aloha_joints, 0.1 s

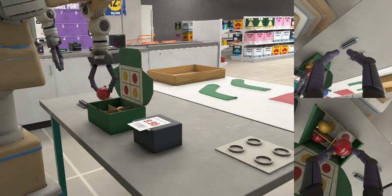R joints 105 -6 -109 85 -71 16 63, 369 -36 141, 0 -1 -100, -46 89 0, 40, tips 0 -29 146, 0 28 147. L joints 121 50 -114 128 -70 8 36, 350 282 200, 14 -11 -98, 65 76 0, 18, tips 0 17 146, 0 -17 147. Torso joints 527. Base. Camera -194 -915 358, 65 72 -24, 74 -67 -3
[2.108, 0.880, -1.987, 2.230, -1.227, 0.146, 0.633, 0.14, 0.000, 0.017, 0.146, 0.000, -0.017, 0.147, 1.828, -0.100, -1.902, 1.475, -1.244, 0.274, 1.105, 0.32, 0.000, -0.029, 0.146, 0.000, 0.028, 0.147, 0.527, 0.000, 0.000, 0.000]

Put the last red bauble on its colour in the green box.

[2.108, 0.879, -1.986, 2.229, -1.226, 0.147, 0.635, 0.14, 0.000, 0.018, 0.146, 0.000, -0.017, 0.147, 1.823, -0.143, -1.901, 1.424, -1.243, 0.282, 1.099, 0.20, 0.000, -0.022, 0.144, 0.000, 0.018, 0.144, 0.527, 0.000, 0.000, 0.001]
